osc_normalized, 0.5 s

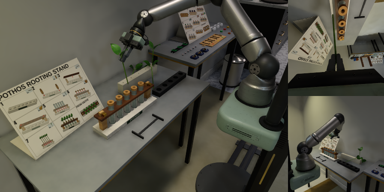R 584 296 1083, 4 74 -68, -100 5 0, 4. Camera -62 992 1523, 49 -66 -57, -80 -60 0

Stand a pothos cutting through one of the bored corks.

[-0.200, 0.106, 0.045, 0.299, -0.007, 0.016, 1.00]
